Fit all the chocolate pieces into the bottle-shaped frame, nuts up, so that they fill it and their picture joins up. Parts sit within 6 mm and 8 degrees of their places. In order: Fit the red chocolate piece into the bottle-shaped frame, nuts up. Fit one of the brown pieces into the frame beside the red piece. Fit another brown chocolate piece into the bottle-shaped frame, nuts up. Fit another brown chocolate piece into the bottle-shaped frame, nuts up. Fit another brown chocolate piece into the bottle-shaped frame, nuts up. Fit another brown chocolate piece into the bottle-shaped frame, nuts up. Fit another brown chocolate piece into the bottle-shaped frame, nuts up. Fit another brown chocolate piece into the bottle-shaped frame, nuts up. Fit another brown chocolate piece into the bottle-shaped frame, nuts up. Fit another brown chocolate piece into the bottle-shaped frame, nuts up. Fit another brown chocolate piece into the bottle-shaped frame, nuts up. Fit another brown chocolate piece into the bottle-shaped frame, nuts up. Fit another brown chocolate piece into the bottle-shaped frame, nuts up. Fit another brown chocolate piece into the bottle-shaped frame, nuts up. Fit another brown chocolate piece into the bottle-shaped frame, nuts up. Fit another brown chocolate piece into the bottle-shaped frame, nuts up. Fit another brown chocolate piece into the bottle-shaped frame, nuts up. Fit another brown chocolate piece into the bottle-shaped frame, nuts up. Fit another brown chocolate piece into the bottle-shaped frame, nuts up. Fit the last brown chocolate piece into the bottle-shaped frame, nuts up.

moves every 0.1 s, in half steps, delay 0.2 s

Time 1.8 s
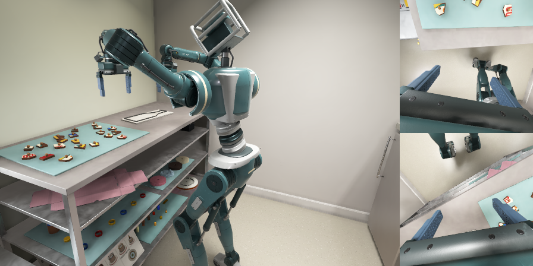C518 R453548581500600500436500423110e515505623 L412540493500600500564500577110e445494426

hold
B500500502
B501500507
B502499515
B502499523
B503498530
B504498537
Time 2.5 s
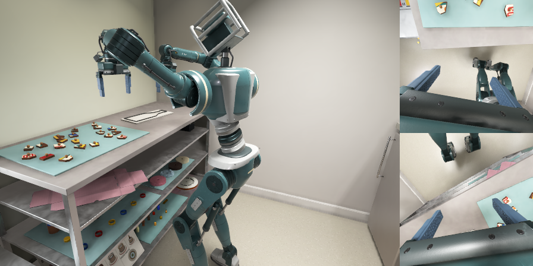C518 R451548579500600500439500421110e510505623 L413540490500600500562500579110e449494424

B505498544
B505498551
B506497557
B507497562
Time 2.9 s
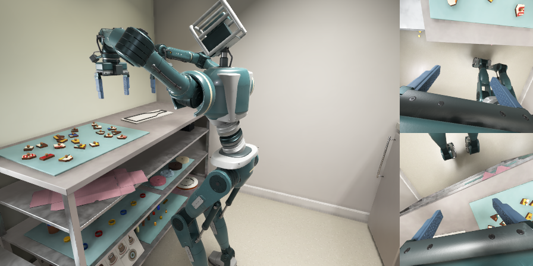C518 R443548571500600500448500414110e496505621 L415540478500600500552500585110e460494415

B507496567
B507496572
B508496576
B509497579
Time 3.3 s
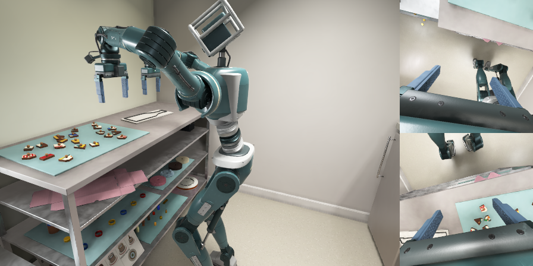C518 R433548556500600500465500406110e474505614 L423540459500600500535500594110e479494406

B509497581
B509496583
B509496584
B509496585
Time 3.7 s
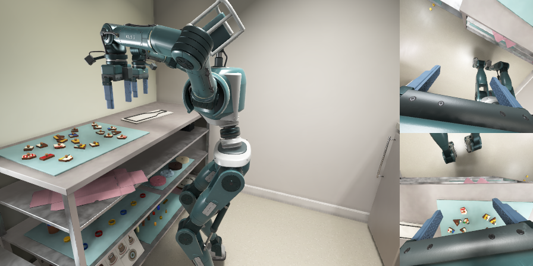C518 R424548534500600500488500401110e450505601 L437540438500600500512500599110e505494400

B509496585
B509496584
B509496583
B508496581
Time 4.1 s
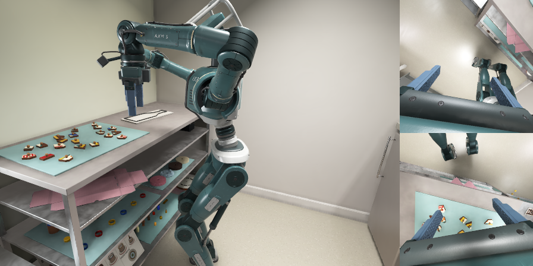C518 R420548510500600500514500401110e429505581 L457540420500600500487500599110e532494400

B508497578
B508497574
B508497569
B507496565
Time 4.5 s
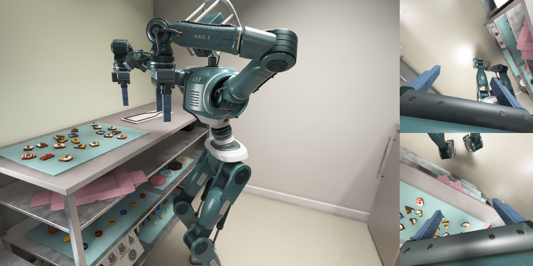C518 R423548487500600500537500407110e414505558 L480540409500600500463500593110e557494407

B506497560
B505497555
B505498548
B505498542
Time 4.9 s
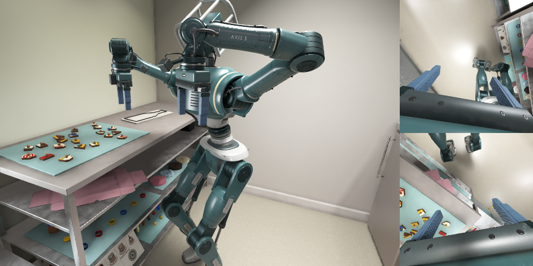C518 R428548470500600500554500416110e407505539 L499540404500600500447500585110e575494416

B504498535
B503498527
B502499519
B501500512
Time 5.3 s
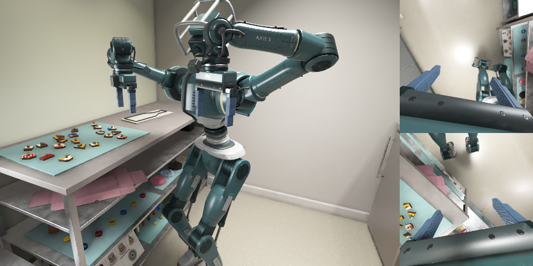C518 R433548459500600500563500423110e404505527 L512540402500600500437500578110e584494422

B500500506
hold
hold
hold
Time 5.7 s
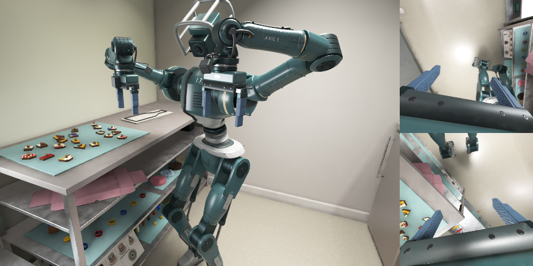C518 R435548457500600500566500425110e404505524 L515540402500600500434500576110e586494424

hold
hold
R489502504500508498500
R474504507502520498500
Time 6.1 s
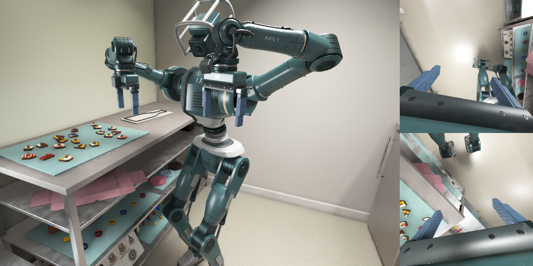C518 R435548457500600500566500425110e404505524 L515540402500600500435500576110e586494424

R461508511503530496500
R453510513503536496500
R448510514503538496500
R448510514503538495500
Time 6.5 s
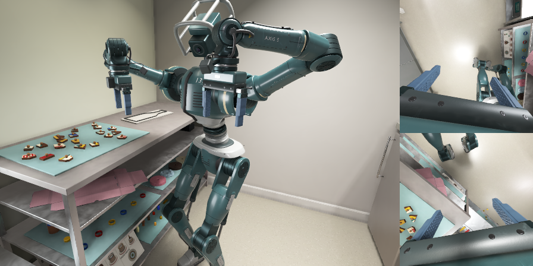C518 R428549459502600501550500413110e401507528 L515540402500600500434500576110e586494424

R450510515501540494500
R450510515501540496500
R448512514501538496500
R449512512501538494500
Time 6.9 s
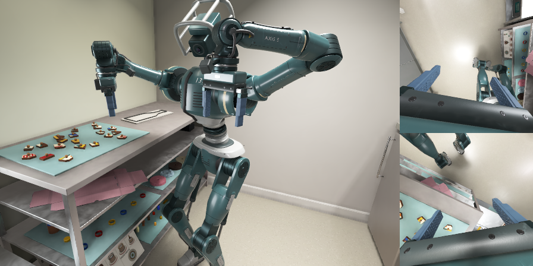C518 R417551462507600501522500403110e398509534 L515540402500600500434500576110e586494424

R449510512501540494500
R450510515501540496500
R450512515499538496500e490504529
R448512514499538496500
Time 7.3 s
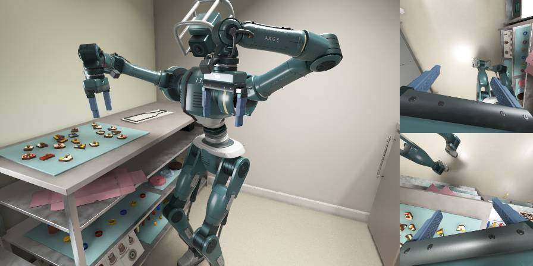C518 R406554465511599499493500400110e395511540 L515540402500600500434500576110e586494424

R448510514499538496500
R448512514499540494500
R450514515497540493500
R450514515497538495500
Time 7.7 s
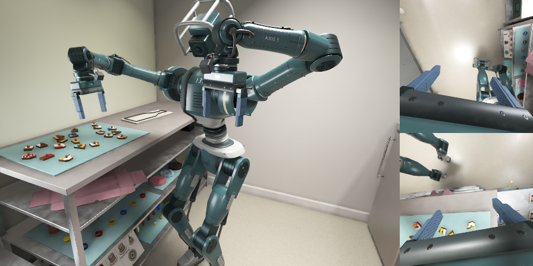C518 R395556469514599495465500406110e393513546 L515540402500600500434500576110e586494424

R448514514498538498500
R448512514499540496500
R450512515497540495500
R450514515495538497500
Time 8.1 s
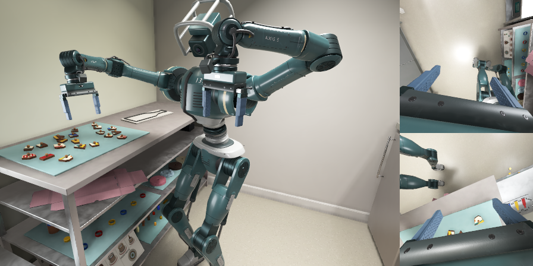C518 R384559472515598489439500420110e392516551 L515540402500600500434500576110e586494424

R450516515496538497500
R449516512496538497500
R449514512495538497500e498504522
R448514514495540497500
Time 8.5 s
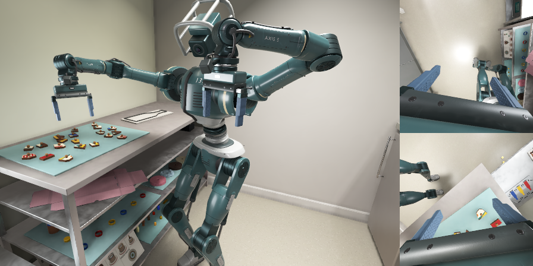C518 R374562475514597482419500441110e391518555 L515540402500600500434500576110e586494424

R450514515494540499500
R450516515496538499500
R450516515496538499500
R448518514494540499500
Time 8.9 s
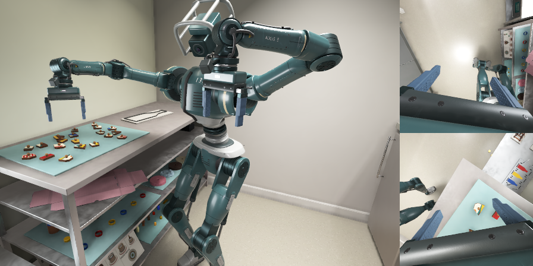C518 R363565478509596475406500467110e390520560 L515540402500600500434500576110e586494424

R448518514494540499500
R448518514494538499500
R450516515494538501500
R450516515496540501500
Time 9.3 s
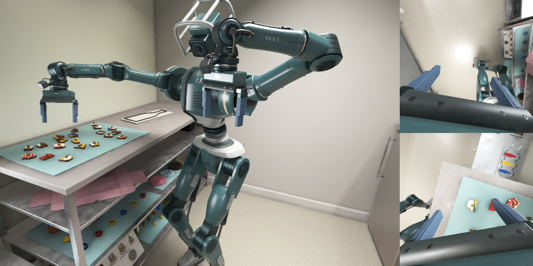C518 R352569481502595469400500495110e390522562 L515540402500600500434500576110e586494424

R450518515496540501500
R451518513494538501500
R448518514493538503500
R448518514495538503500
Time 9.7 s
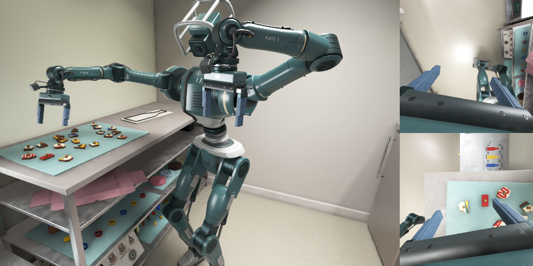C518 R341573484492594466403500524110e390524564 L515540402500600500434500576110e586494424

R448518514495540503500
R451518513495538503500
R457516512495534503500
R464512509498528502500e502498490
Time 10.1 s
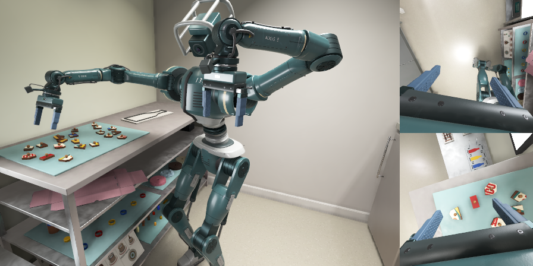C518 R330577488480592467414500551110e389525564 L515540402500600500434500576110e586494424

R474508507498520502500
R485504503498512502500
R493502503500506502500
hold
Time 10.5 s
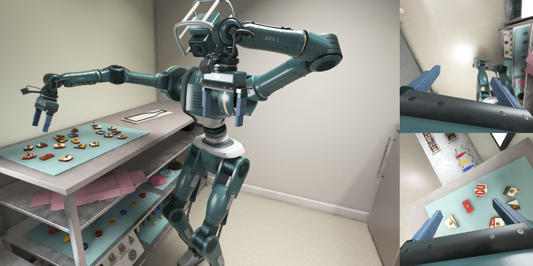C518 R324579489474591469423500564110e389525562 L515540402500600500434500576110e586494424

hold
hold
R502518498500500500460
R504540499500500500460
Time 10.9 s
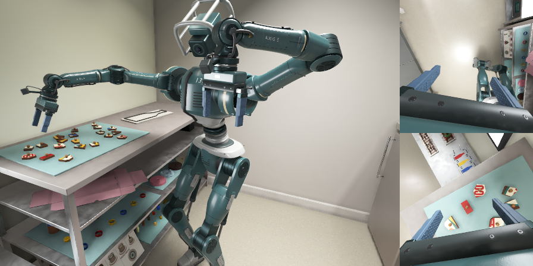C518 R324579489473591469424500565110e389525562 L515540402500600500434500576110e586494424

R506564499500500498460
R509576498498500498460
R509578496498500500460
R507570497500500500460
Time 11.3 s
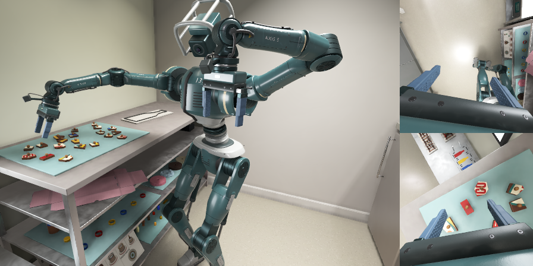C518 R325591489474592469424501565080e389530562 L515540402500600500434500576110e586494424

R504554499500500500460
R502536498500500500460
R500518500
R500506500
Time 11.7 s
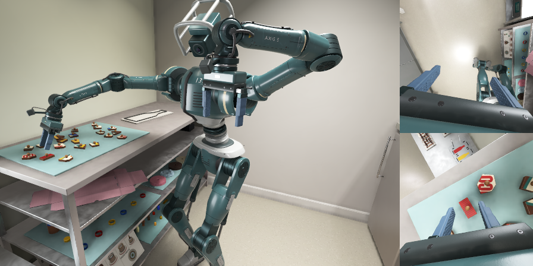C518 R327603489474591469424501565044e389535561 L515540402500600500434500576110e586494424

hold
hold
R500512498
R500524498
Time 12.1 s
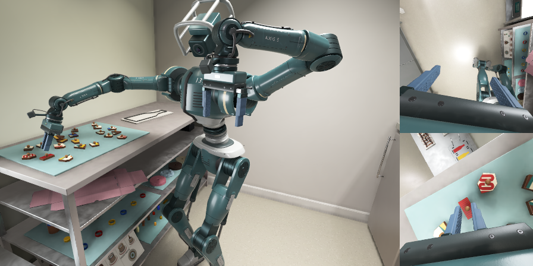C518 R327603488474591469424501565022e389536561 L515540402500600500434500576110e586494424

R500530498
R500526498
R500518500
R500508500
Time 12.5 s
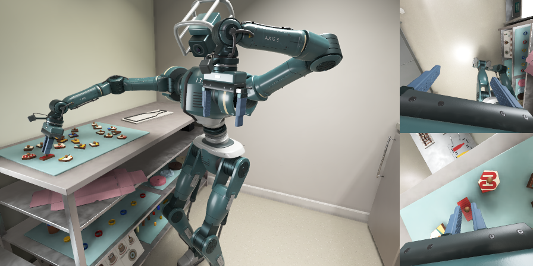C518 R327609488474592469424501565022e389539559 L515540402500600500434500576110e586494424

R500504500
hold
hold
R500500500500500500488
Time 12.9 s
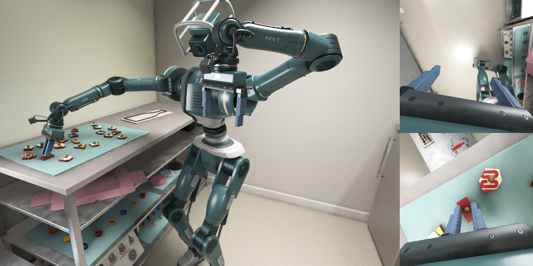C518 R327610488474591469424501565022e389539559 L515540402500600500434500576110e586494424

hold
hold
hold
hold
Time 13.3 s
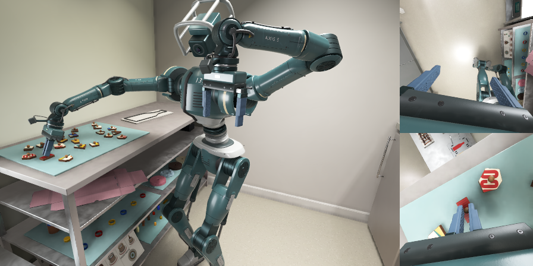C518 R327610488474591469424501565011e389539559 L515540402500600500434500576110e586494424

hold
R500480500
R502460502
R504448509500498500500
R507448518500496500500
R515460540500490500500e504472552
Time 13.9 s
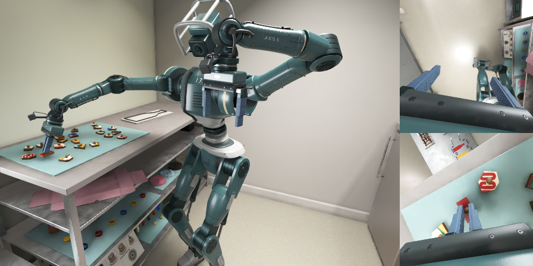C518 R327603489474591469424501565011e389536562 L515540402500600500434500576110e586494424

R526476562500484500500
R534488584500478500500
R540492598500474500500
R543494602500474498500
